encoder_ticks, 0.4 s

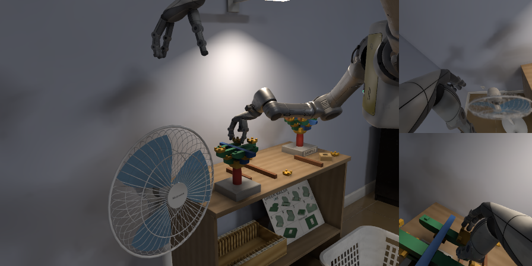R joints 20 47 -37 119 10 -86 88, 605 -313 228, 15 12 -98, 83 -56 6, 46, tips 14 20 134, 26 82 135, 7 81 136, -11 44 67. L joints -49 136 70 116 92 -63 63, 600 270 629, 0 0 -100, -100 0 0, 104, tips 9 10 133, 25 -112 135, 6 -113 135, -11 -113 131. Torso joints 887. Base. Camera 272 1029 629, 35 -90 -26, -94 -35 -5
2271,2587,1625,3399,2165,1073,3047,46,14,20,134,26,82,135,7,81,136,-11,44,67,1489,3599,2850,3365,3095,1332,2764,104,9,10,133,25,-112,135,6,-113,135,-11,-113,131,887,0,0,2048

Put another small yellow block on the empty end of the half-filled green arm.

2275,2591,1633,3410,2176,1061,3044,44,14,21,134,26,81,135,7,82,136,-11,43,70,1489,3598,2850,3365,3095,1332,2764,104,9,10,133,25,-112,135,6,-113,135,-11,-113,131,887,0,0,2048
